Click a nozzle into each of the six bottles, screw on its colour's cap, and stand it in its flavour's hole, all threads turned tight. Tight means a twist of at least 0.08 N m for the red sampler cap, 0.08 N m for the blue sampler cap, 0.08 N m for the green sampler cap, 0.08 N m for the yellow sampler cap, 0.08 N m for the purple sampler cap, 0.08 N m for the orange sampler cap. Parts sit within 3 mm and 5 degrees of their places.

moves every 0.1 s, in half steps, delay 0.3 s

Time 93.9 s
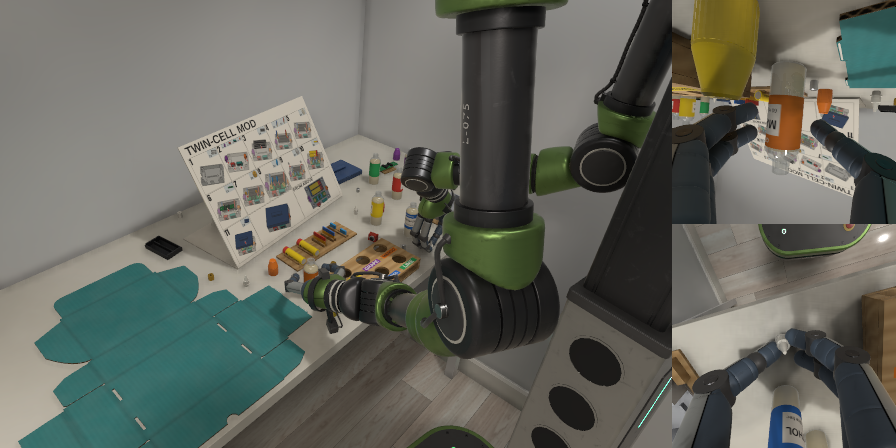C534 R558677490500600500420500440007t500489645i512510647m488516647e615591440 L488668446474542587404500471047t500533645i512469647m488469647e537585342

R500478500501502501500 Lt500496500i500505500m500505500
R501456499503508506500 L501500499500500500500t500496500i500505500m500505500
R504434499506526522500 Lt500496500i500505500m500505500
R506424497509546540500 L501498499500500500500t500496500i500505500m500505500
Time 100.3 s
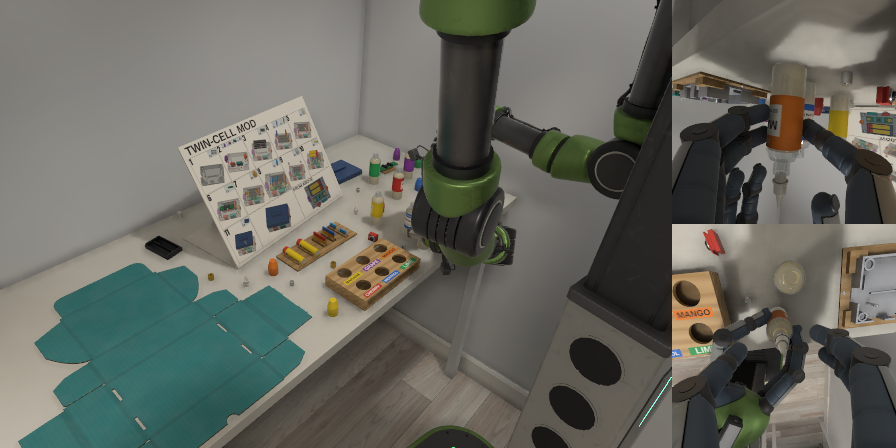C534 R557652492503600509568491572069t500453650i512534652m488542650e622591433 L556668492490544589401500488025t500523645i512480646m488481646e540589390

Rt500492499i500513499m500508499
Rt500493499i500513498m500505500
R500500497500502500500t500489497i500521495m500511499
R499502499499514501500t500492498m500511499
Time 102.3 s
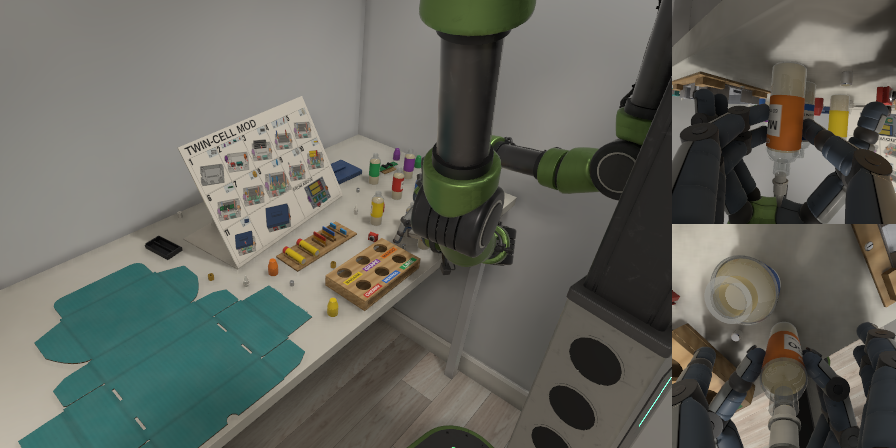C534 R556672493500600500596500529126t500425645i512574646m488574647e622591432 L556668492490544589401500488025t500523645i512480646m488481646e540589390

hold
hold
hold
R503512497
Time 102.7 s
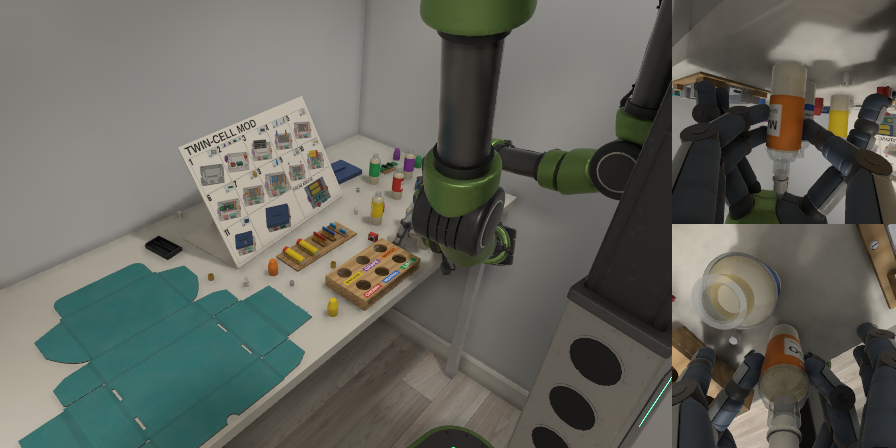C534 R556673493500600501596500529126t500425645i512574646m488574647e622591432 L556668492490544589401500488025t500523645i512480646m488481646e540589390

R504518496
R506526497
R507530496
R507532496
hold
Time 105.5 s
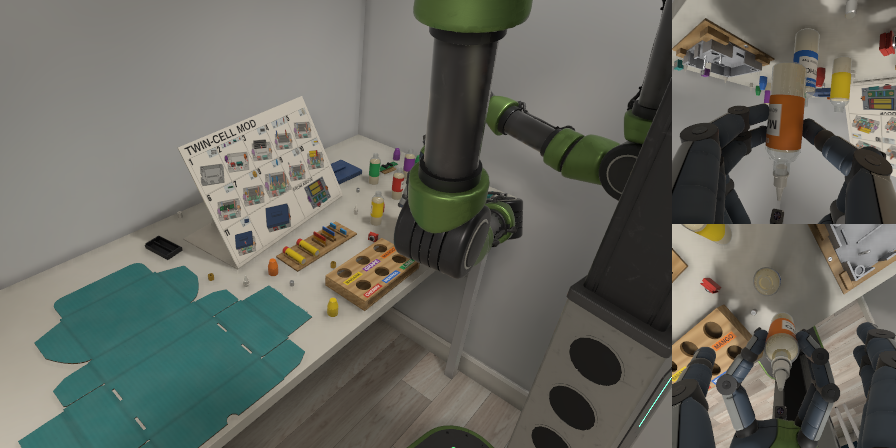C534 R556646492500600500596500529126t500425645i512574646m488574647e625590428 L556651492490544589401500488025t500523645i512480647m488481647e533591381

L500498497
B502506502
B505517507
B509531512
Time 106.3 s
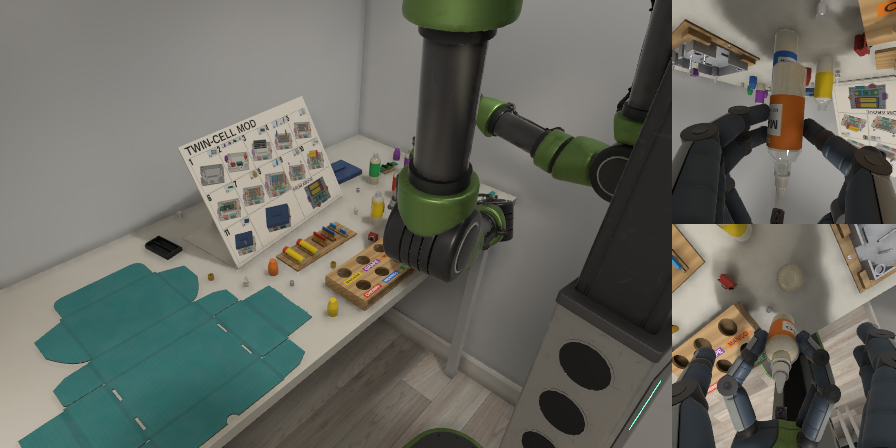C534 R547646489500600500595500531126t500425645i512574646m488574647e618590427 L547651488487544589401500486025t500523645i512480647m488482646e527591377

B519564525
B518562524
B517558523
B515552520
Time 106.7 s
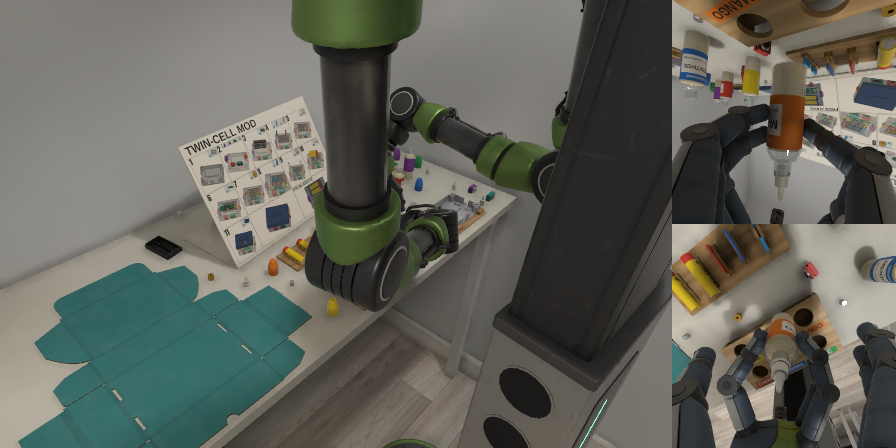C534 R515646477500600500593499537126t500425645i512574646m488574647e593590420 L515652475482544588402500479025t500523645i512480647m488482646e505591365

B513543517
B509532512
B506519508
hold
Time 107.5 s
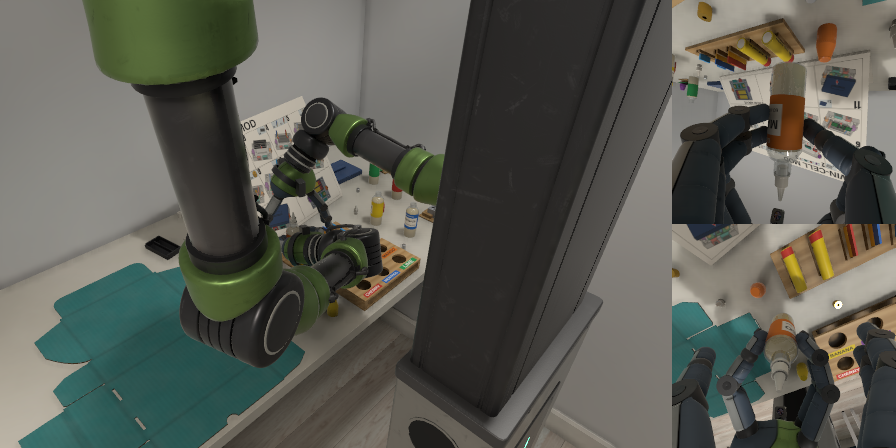C534 R478646459501600501589499545126t500425645i512574646m488574647e558590408 L479651458475544586404501472025t500523645i512480647m488482646e475591345

hold
hold
hold
hold
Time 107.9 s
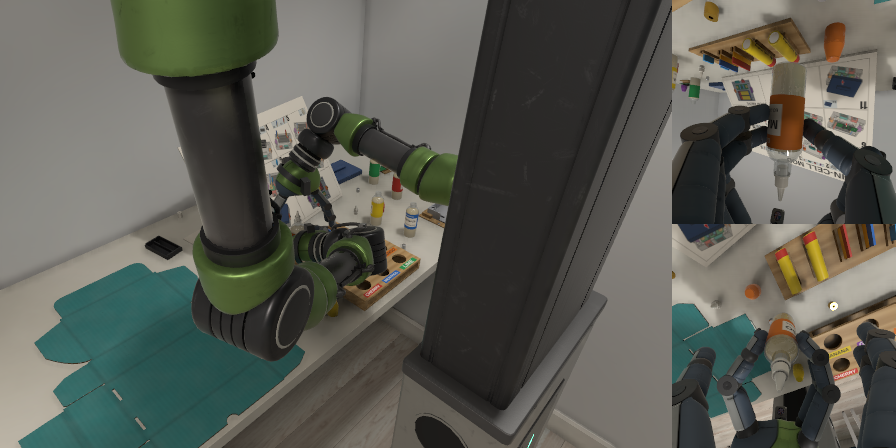C534 R480646460500600500589500545126t500425645i512574646m488574647e558590408 L480651459474544586404500471025t500523645i512480647m488482646e476591345

hold
hold
hold
hold
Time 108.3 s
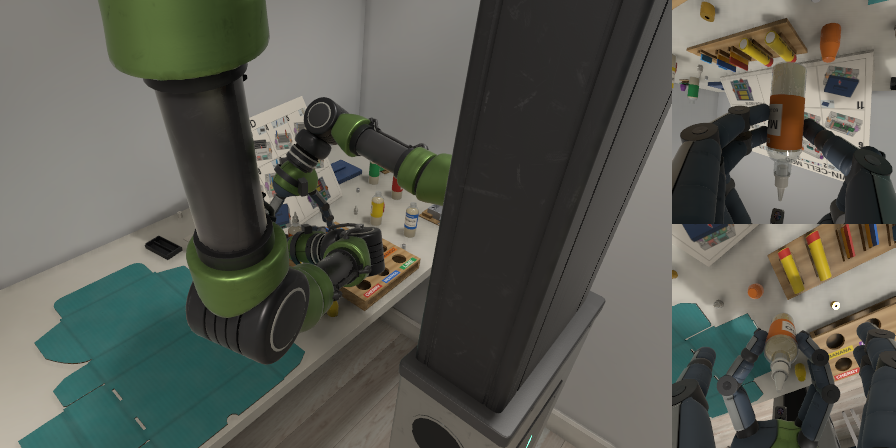C534 R479646459500600500589500545126t500425645i512574646m488574647e558590408 L479651458474544586404500471025t500523645i512480647m488482646e475591345

R490500501501498501500t500501500i500498500m500499500 L486504488497496497500
R480504505500494503500t500510500i500490500m500490500 L471510477495490491500
R463506509500488506500t500512500i500488500m500489500 L448516463491484487500
R448510514498484507500t500511500i500489500m500490500 L430518450489480485500
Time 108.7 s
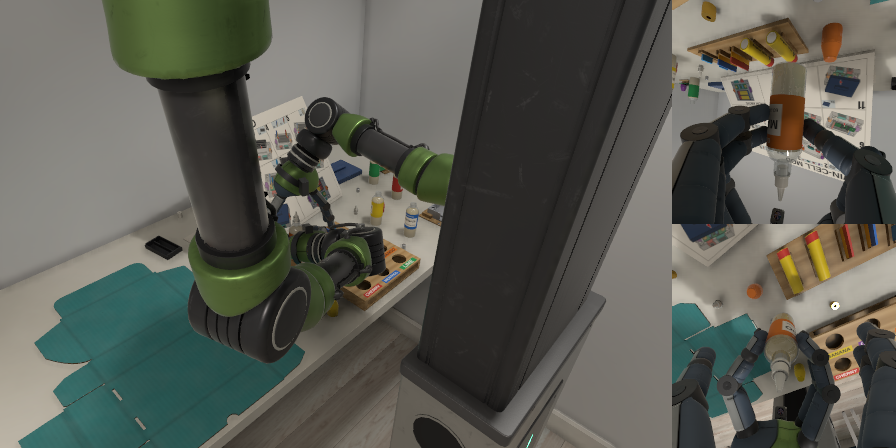C534 R479646459500600500589500545126t500425645i512574646m488574647e558590408 L479651458474544586404500471025t500523645i512480647m488482646e475591345

R437510519500482508500t500511499i500489499m500490499 L414516438488476484500
R432514521500480508500t500511500i500489500m500490500 L404508430489472485500
R442520520503478506500t500511500i500488500m500490500 L397494428495470491500
R457528515503478503500t500512500i500487500m500489500 L394480431499470499500
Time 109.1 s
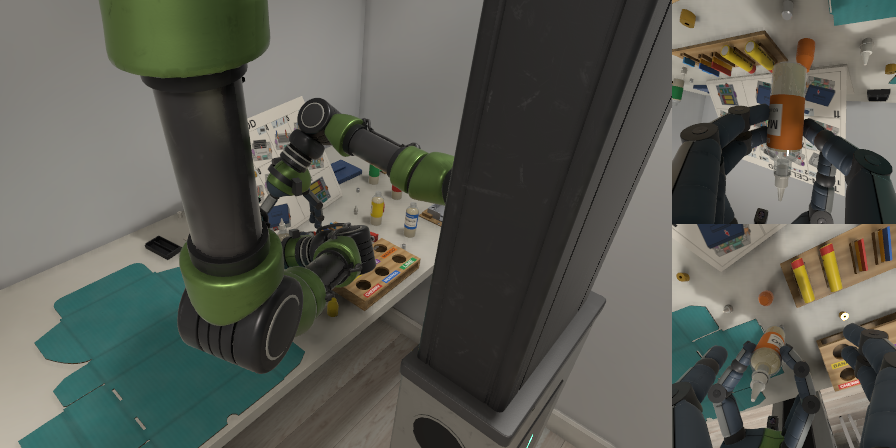C534 R474647461498600500587502550106t500438646i512561647m488562647e555591411 L472654453471549582407505464025t500523645i512480647m488482646e474591342

R475534509503478497500t500511500i500488500m500489500 L396464435503472506500
R487540504502480496500t500511500i500488500m500489500 L397452440505472512500
R497544497500480494500t500512500i500488500m500489500 L400444440505474514500
R502546493500480494500t500512500i500488500m500489500 L404440438506474516500
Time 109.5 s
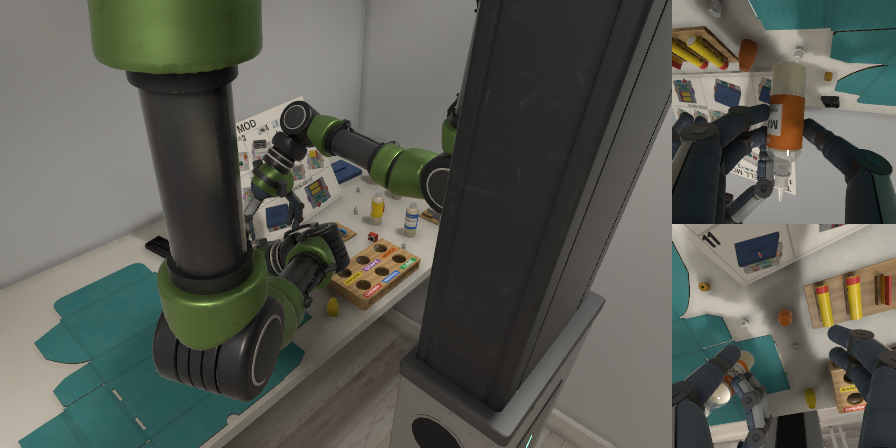C534 R465650464495600500580504559078t500452646i512546647m488549647e548591418 L456653443462554575414508450025t500523645i512480647m488482646e470591333

R505544490500480494500t500512500i500488500m500488500 L414440440506476516500
R505542490500482494500t500505500i500495500m500488500 L426446445506478516500
R505542493t500506500i500495500m500494500 L450460459
R504540496i500497500m500495500 L470476476502490509500
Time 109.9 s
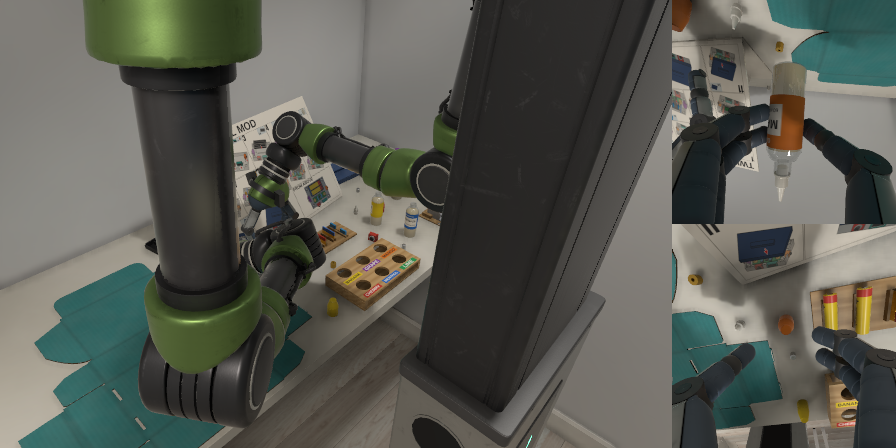C534 R464657464498600500574501568051t500466646i512532647m488536647e544591421 L440645433448549570421504439025t500523645i512480647m488482646e469591325

R503530497t500510497i500492498m500494498
R501518499500498500500t500502500i500498500m500497500 L496494496
Rm500499500
Rt500497501i500502501
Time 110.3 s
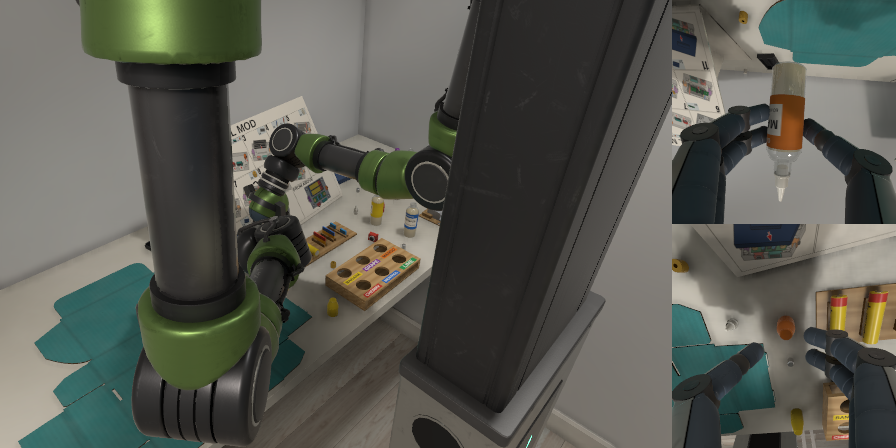C534 R465664463500600500569500572037t500473646i512526647m488527647e542591422 L431639427440544567426500433025t500523645i512480647m488482646e470590320

hold
R501498499
hold
hold
hold
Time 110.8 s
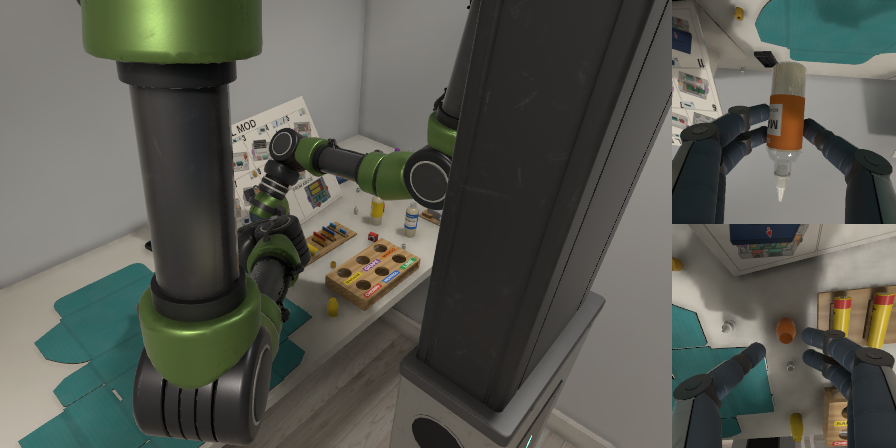C534 R465665463500600500569500573034t500474645i512524647m488525647e542591423 L431639427439544566426500432025t500523645i512480647m488482646e470590320

R503498500
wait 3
R500508500
R500516500 Lt500485495i500513495m500511496
R499530501
R497538500
R499544499
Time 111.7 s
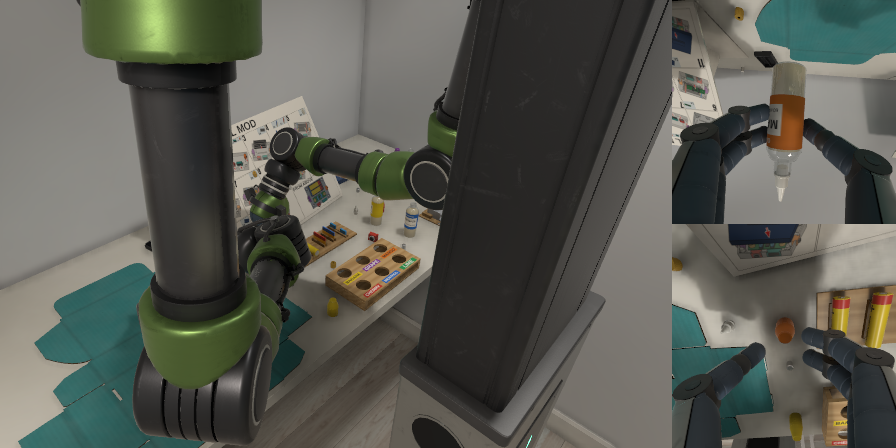C534 R465666464500600500569500573034t500474645i512524647m488525647e542591423 L431639427439544566426500432025t500523645i512480647m488482646e470590320

R499544499
R501538499
R501530499
R501518499
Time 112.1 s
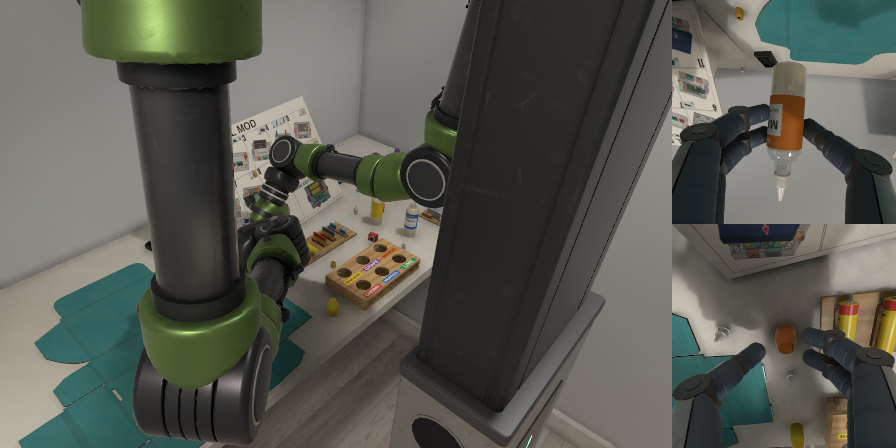C534 R464671464500600500569500573034t500474645i512524647m488525647e540591424 L431639427439544566426500432025t500523645i512480646m488482646e470590320

hold
hold
hold
hold
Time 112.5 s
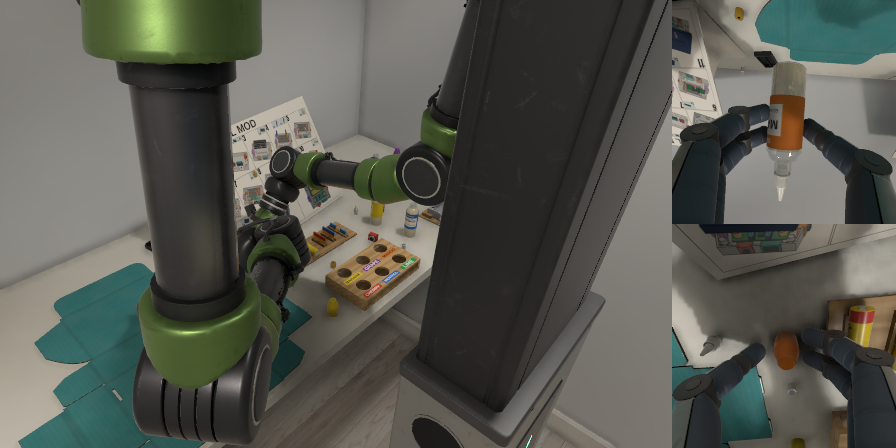C534 R464676464500600500569500573034t500474645i512524647m488525647e539591425 L431639427439544566426500432025t500523645i512480646m488482646e470590320

R501500499500502500500t500508500i500492500m500491500 L476512489500506503500
Rt500502500i500498500m500498500 L449526482500514508500
R501500499500504500500t500509497i500493498m500493498 L412544469496526517500
R501498499500504500500t500505500i500495500m500494500 L389556460494536527500
Rt500504500m500495500 L378564454493540531500
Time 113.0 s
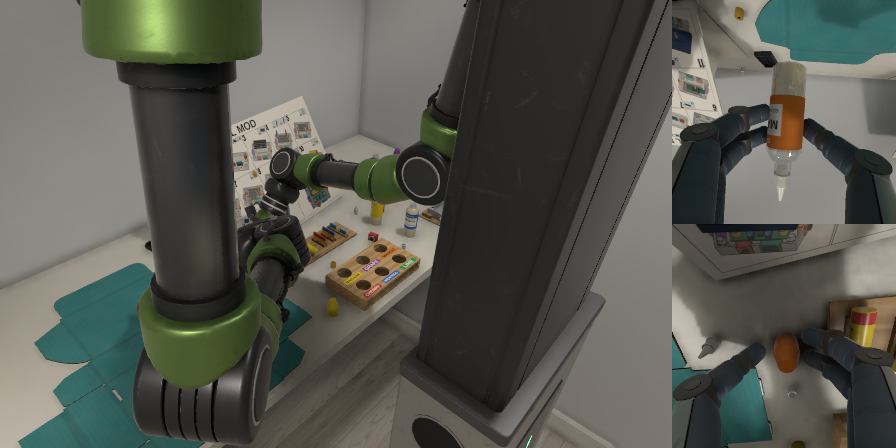C534 R464677464500600500569500573031t500475645i512523647m488523647e539591425 L431639427439544567426500433025t500523645i512480646m488482646e470590320

R501498499500500500500t500502502i500497501m500497501 L379566453491542532500
Rt500501500i500499500m500499500 L396564456490536525500
R501498499500500500500t500509496i500493497m500493497 L415556463491528517500
R501484499501500501500t500516492i500488495m500487495 L443542473494518508500
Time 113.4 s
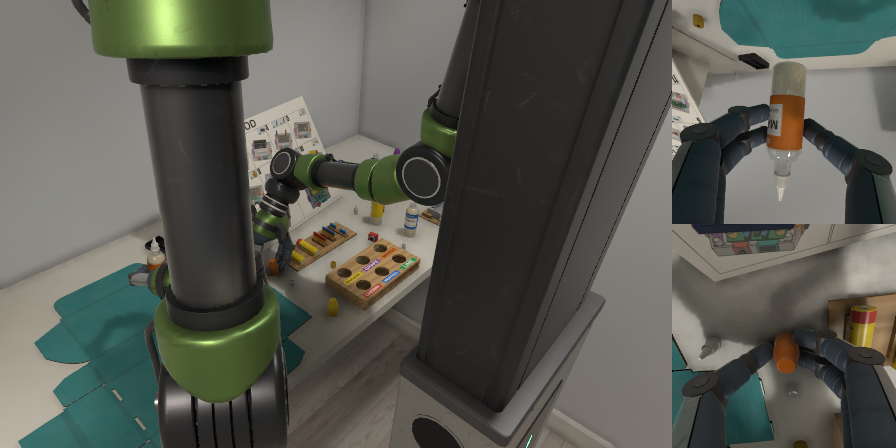C534 R464677464500600500570500571017t500482645i512517646m488516647e539591425 L415646423446538575417490445025t500523645i512480646m488482646e476589315

R500462497506498503500t500519491i500485494m500484493 L468526483
R495436491518480511500t500517492 L488512489
R487416482534458520500m500483493 L497504494499500501500
R484412477550436528500t500516493
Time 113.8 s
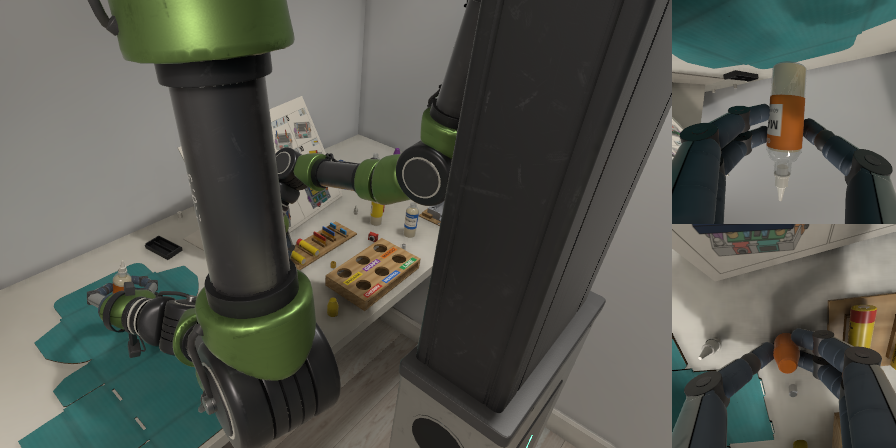C534 R464676464500600500570500571013t500485644i512515646m488515646e539591425 L401654418455535582411478460025t500523645i512480646m488482646e483589322

R483416472561422534500
R483424472565414536500 L501498499
R482428474568410536500
R481430476568408536500
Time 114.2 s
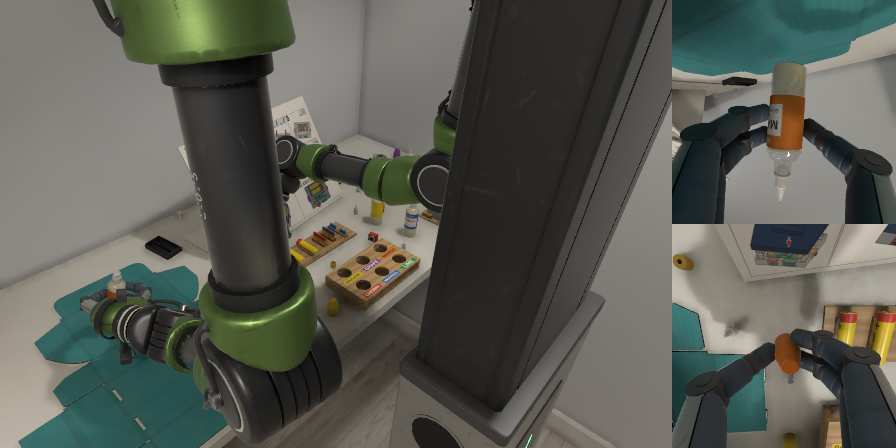C534 R462666463491599513558494582012t500486643i512514646m488515646e546591419 L399656417456536582410477462025t500523645i512480646m488482646e483590323

R480430478569406535500
R481432476568404533500
R480436478569402532500
R480440478569402529500
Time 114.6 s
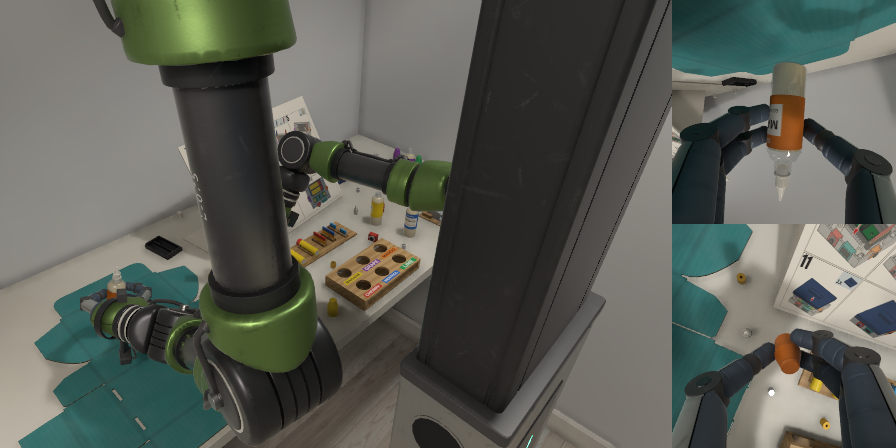C534 R459654459462585535519470594012t500486643i512514646m488515646e557591412 L399656417456536582411477462025t500523645i512480646m488482646e483590323

R477444478568402528500
R473448476569402526500
R470454476568402525500
R469462477570402523500
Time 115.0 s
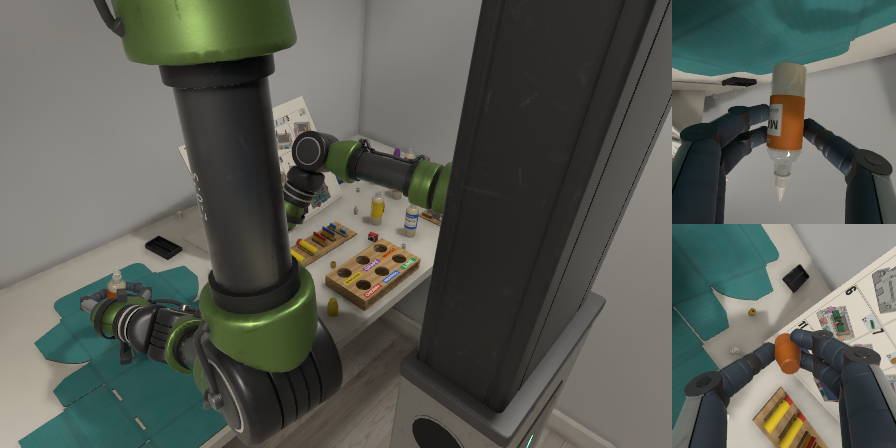C534 R455644456430563534482438577012t500486643i512514646m488515646e565589408 L399656417456536582411477462025t500523645i512480646m488482646e483590323

R470470479571404522500
R469476477571404519500
R463478474573404518500
R459480470573404515500
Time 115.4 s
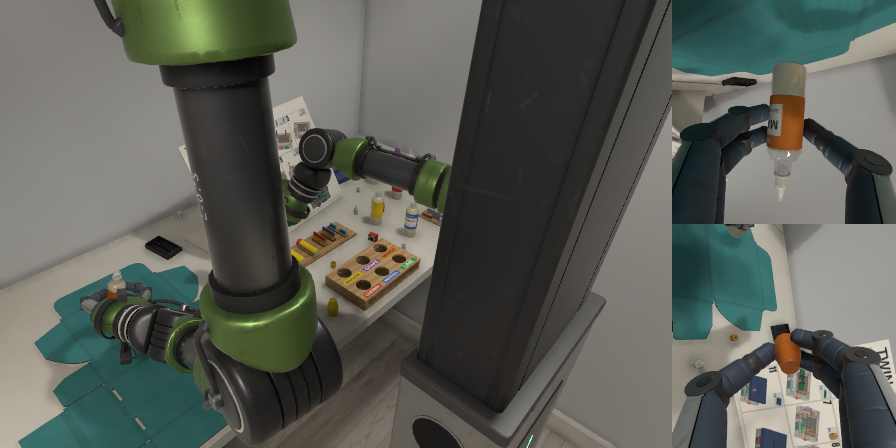C534 R450636452410543511463414534012t500486643i512514646m488515646e566589406 L399656417456536582411477462025t500523645i512480646m488482646e483590323

R452480468574404514500
R449484465576404512500
R448488463576404512500
R447492462577406511500
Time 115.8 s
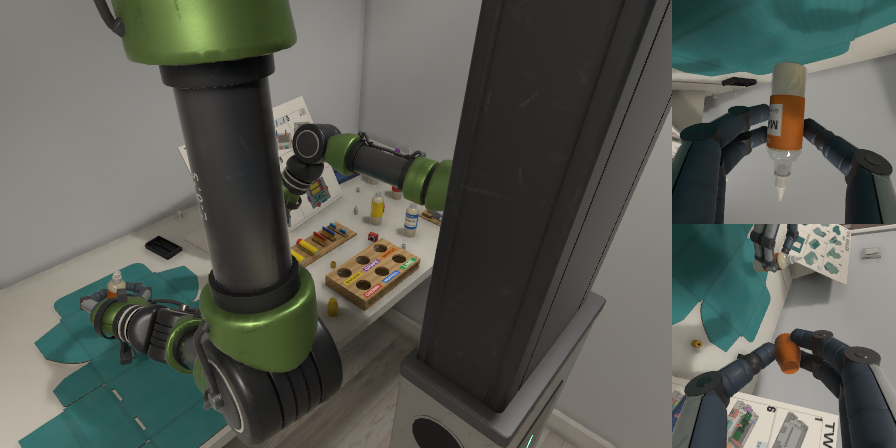C534 R444632448409536479468407481012t500486643i512514646m488515646e561590409 L399656417456536582411477462025t500523645i512480646m488482646e483590323

R445494460577406511500
R444494459580408511500
R443494457582410510500
R446494458583412508500
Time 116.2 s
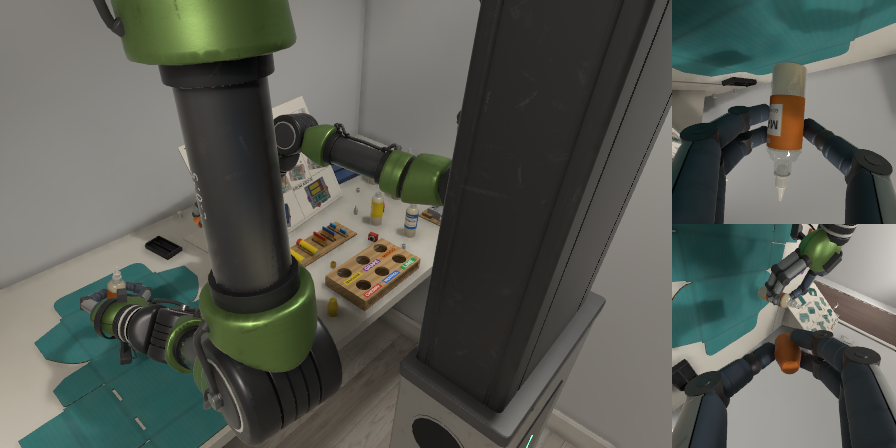C534 R436630442424544452496423436012t500486643i512514646m488515646e552591415 L399656417456536582411477462025t500523645i512480646m488482646e483590323

R451494461586414509500
R450494459587414507500
R444494453589416506500
R435494446589418506500
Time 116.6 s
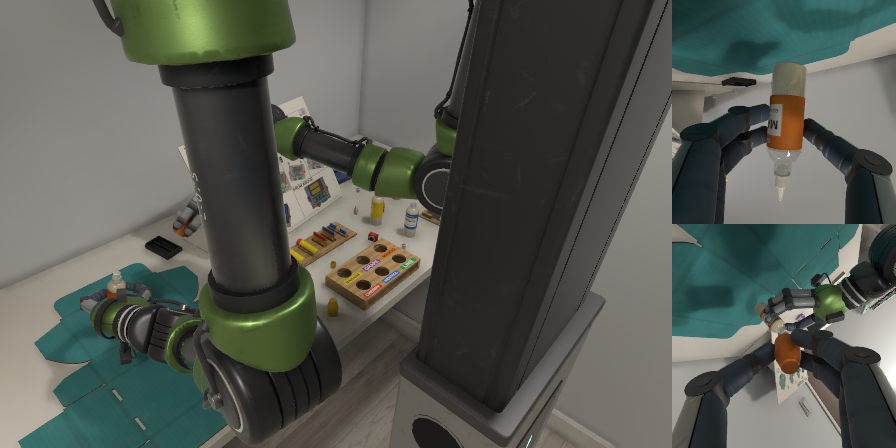C534 R428630436448564443536456418012t500486643i512514646m488515646e543591420 L399656417456536582411477462025t500523645i512480646m488482646e483590323

R428494438590420507500
R426498433587426507500
R426500433582434507500
R435508443565448506500
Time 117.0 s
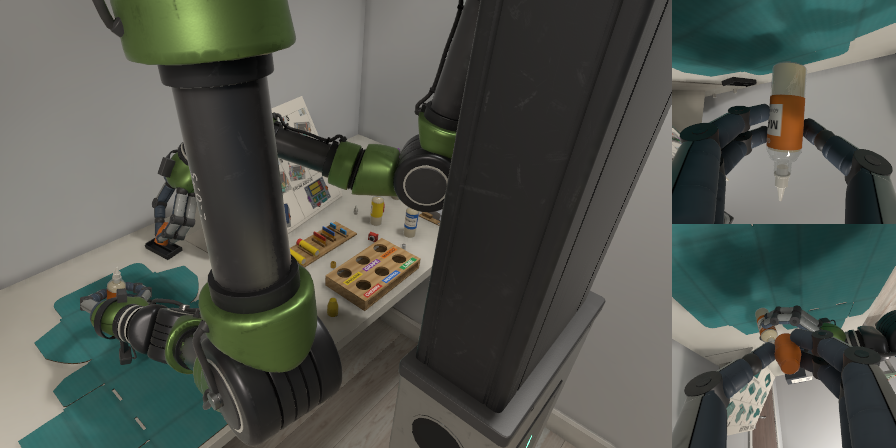C534 R420630429468586460572495431012t500486643i512514646m488515646e534590421 L399656417456536582411477462025t500523645i512480646m488482646e483590323

R450518459547464504500t500515494m500482492
R469520477527480503500
R485514489
hold
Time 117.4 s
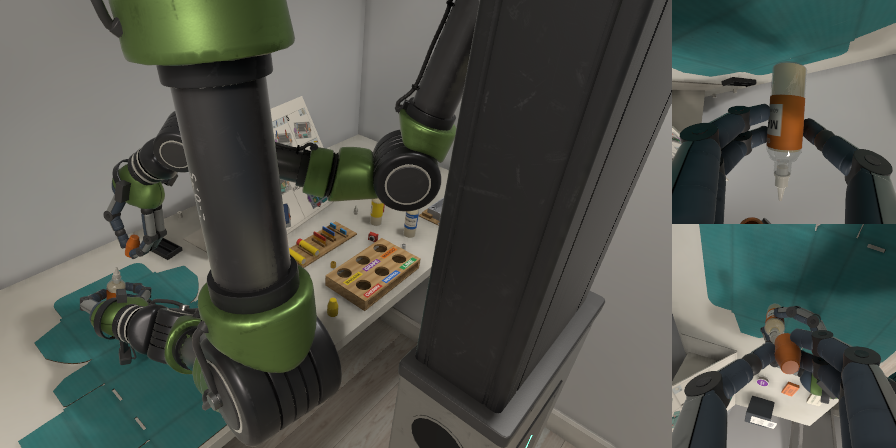C534 R408631420475596491592520465012t500486643i512514646m488515646e524588418 L399656417456536582411477462025t500523645i512480646m488482646e483590323

hold
hold
hold
hold
